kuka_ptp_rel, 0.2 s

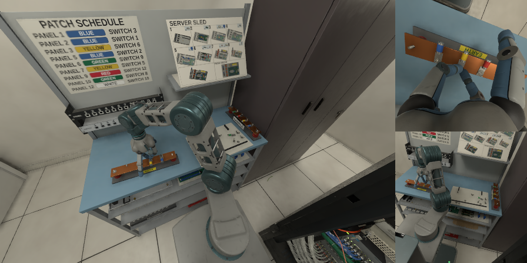R joints 11 -56 16 102 0 61 -20, 490 234 87, 0 0 -100, 43 90 0, 0, tips 0 -8 158, 104 0 152, 0 8 158, -104 0 152. Torso joints 550. Base. Camera 16 134 675, 67 -25 -70, -35 -94 0

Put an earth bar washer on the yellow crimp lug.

PTP_REL {A1 0.01, A2 -0.04, A3 0.18, A4 0.20, A5 0.00, A6 -0.39, A7 0.03}
